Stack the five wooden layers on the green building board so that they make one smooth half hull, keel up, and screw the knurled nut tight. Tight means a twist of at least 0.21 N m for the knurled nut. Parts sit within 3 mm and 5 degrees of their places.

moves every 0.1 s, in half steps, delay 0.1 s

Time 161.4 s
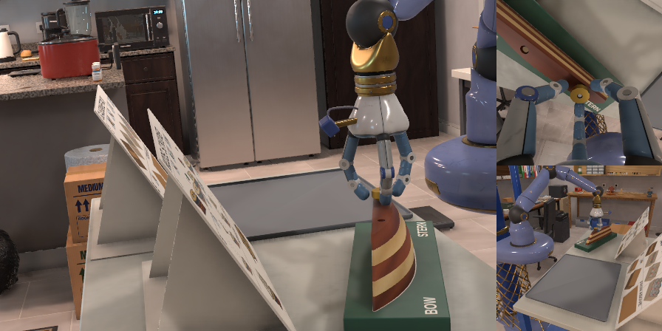C513 R540580530500600500488500599040t500472646i524514647m476514646e604486571

R500498500499390497500
R500500500499392497500e481490516
R500500500498392499500
R500500500498392499500
R499498502500392500500
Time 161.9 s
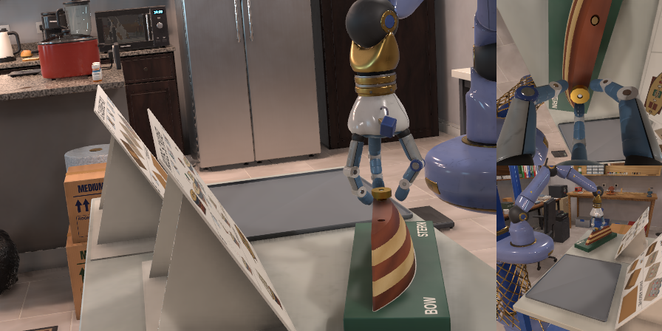C513 R540580530500600500409500541040t500472646i524514647m476514646e598483576

R500498500500392500500
R500500500498392499500
R500500500499392497500
R500500500501392498500e484498511
R500500500498392499500
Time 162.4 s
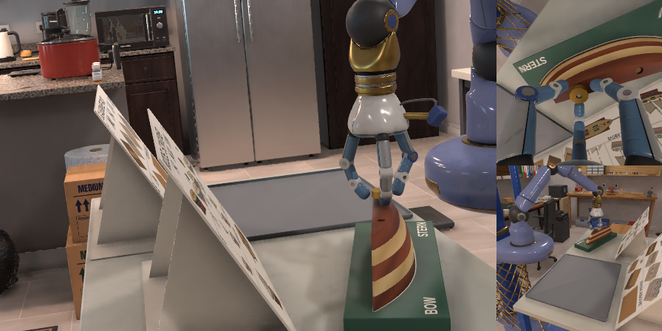C513 R540579530500600500424500435040t500472646i524514647m476514646e591481581

R500498500498392499500
R499498502500392500500
R500500500500392500500
R502500501499392497500
R500498500499390497500e484500514
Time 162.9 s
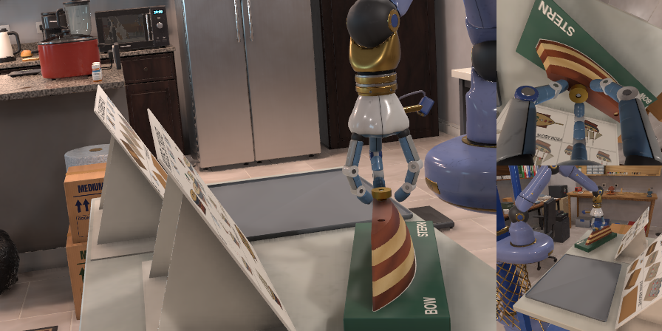C513 R540579530499600500507500400040t500472646i524514647m476514646e587480585

R500498500498390499500
R500500500498392499500
R499500502500392500500
R500500500500392500500
R502500501498392499500
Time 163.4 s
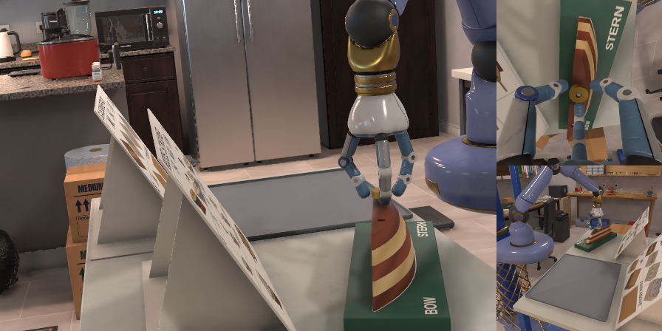C513 R540579530500600501593500464040t500472646i524514647m476514646e580480590

R499500502498392499500
R499498502498392499500i498499500m501499500e483502513
R500498500498392499500t500505501i495497500m504497500
R502500501498392499500t500509501
R500500500500424500500t500504500i495497499m504498500
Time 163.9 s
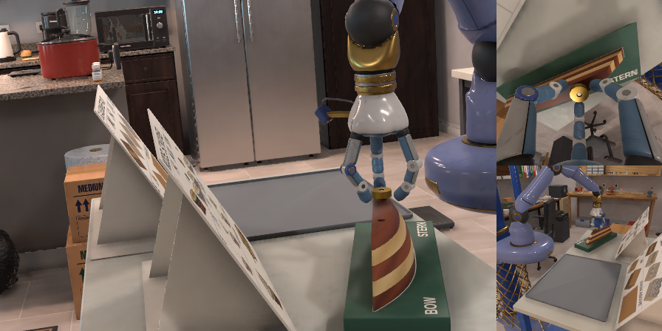C513 R540579530500600500585500553037t500473646i523513647m477513647e576481593

R500500500500468500500t500505500i496498500m504498500
Rt500504498i496497498m503498498
Rt500508497i491495496m507496496
R500500500500502500500t500506497i492495496m506497497
R500500500500534500500t500507497i491495496m506497497
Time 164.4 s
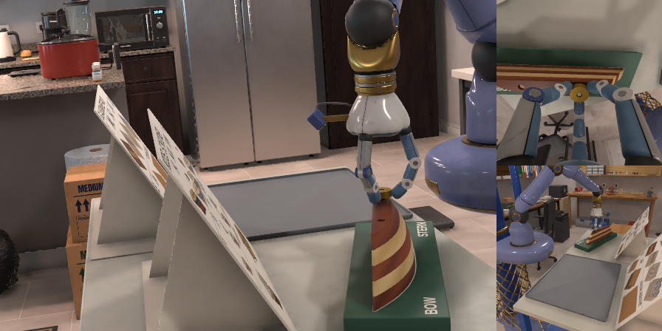C513 R540579530500600500561500579026t500479647i519511647m482510645e574481595

R500498500500578500500t500508497i490494495m507496497
R502498501500602500500t500509496i488493494m509495496
R502498501502608501500t500510495i486492493m510494495
R502498501502610501500t500512495i485492492m512493494
R502500501502610501500i484491492m513493494e526496481
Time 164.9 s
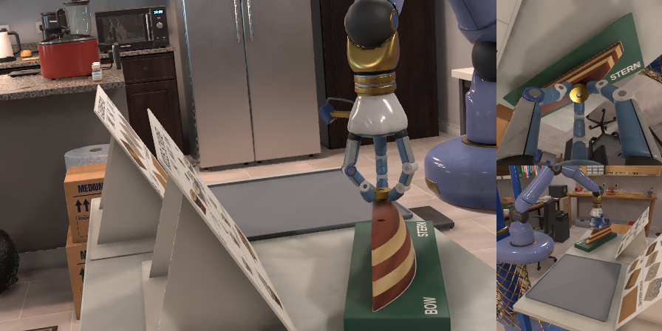C513 R540580530500600500598500522025t500480646i518510646m483510645e577480592

R502498501502608501500
R503498499502608501500t500513494i485492492
R502498501500608500500
R502498501500608500500
R502500501502610501500
